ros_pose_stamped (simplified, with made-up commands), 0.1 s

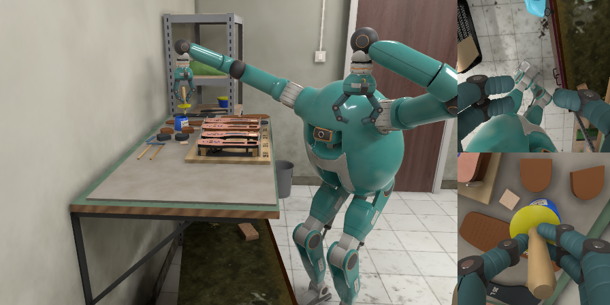R 442 -596 159, 1 0 -100, 95 -30 0, 6, tips 0 -12 144, 12 11 146, -12 12 146. L 368 273 199, 0 0 -100, 65 -76 0, 35, tips 0 27 130, 12 -26 131, -12 -26 131. Base. Camera 1284 868 466, -57 -76 -33, -80 60 -1
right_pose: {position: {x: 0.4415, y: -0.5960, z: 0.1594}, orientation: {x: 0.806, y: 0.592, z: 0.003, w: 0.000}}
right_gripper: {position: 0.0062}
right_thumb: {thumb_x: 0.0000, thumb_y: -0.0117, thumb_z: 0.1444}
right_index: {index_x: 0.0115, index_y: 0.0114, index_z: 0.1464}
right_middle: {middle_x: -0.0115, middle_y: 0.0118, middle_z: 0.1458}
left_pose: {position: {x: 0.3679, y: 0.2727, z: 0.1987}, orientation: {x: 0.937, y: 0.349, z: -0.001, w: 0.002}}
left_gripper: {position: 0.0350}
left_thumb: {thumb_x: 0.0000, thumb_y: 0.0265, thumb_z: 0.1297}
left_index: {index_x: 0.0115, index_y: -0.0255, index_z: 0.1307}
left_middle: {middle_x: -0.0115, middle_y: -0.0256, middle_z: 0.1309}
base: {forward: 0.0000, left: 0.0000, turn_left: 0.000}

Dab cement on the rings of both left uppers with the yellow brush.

right_pose: {position: {x: 0.4177, y: -0.5528, z: 0.1678}, orientation: {x: 0.806, y: 0.592, z: 0.003, w: 0.000}}
right_gripper: {position: 0.0000}
right_thumb: {thumb_x: 0.0000, thumb_y: 0.0068, thumb_z: 0.1347}
right_index: {index_x: 0.0115, index_y: -0.0046, index_z: 0.1392}
right_middle: {middle_x: -0.0115, middle_y: -0.0032, middle_z: 0.1395}
left_pose: {position: {x: 0.3672, y: 0.2726, z: 0.1989}, orientation: {x: 0.937, y: 0.348, z: -0.001, w: 0.002}}
left_thumb: {thumb_x: 0.0000, thumb_y: 0.0261, thumb_z: 0.1296}
left_index: {index_x: 0.0115, index_y: -0.0248, index_z: 0.1306}
left_middle: {middle_x: -0.0115, middle_y: -0.0251, middle_z: 0.1308}
base: {forward: -0.0001, left: 0.0001, turn_left: 0.000}
